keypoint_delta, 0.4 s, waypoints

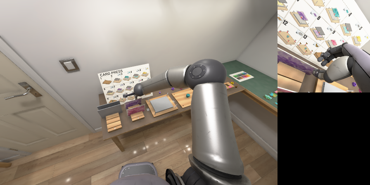R -20 535 428, -5 100 -2, -7 2 100, 18, tips 13 24 104, 20 54 105, 5 54 105, -8 34 55. Base. Head -5 49. Camera 1496, 0 75 66, 100 0 0

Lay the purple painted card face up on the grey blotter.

R469520504522501511504500498t499500500i501499500m499500500r500500500 B500500500
